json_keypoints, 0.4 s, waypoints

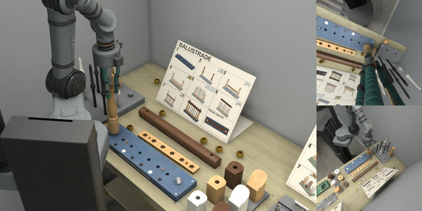R 394 -46 1108, 0 1 -100, -42 91 1, 34. Base. Camera -885 -385 2083, 78 9 -63, 11 -99 -1
{"arm": {"points": [394.5, -46.8, 1228.0, 405.7, -70.4, 1107.8, 383.0, -21.4, 1108.2]}, "base": [0.0, 0.0, 0.000]}

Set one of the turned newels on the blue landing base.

{"arm": {"points": [397.2, -46.4, 1226.4, 392.0, -69.0, 1106.3, 402.8, -22.6, 1106.6]}, "base": [-0.5, -0.5, 0.000]}
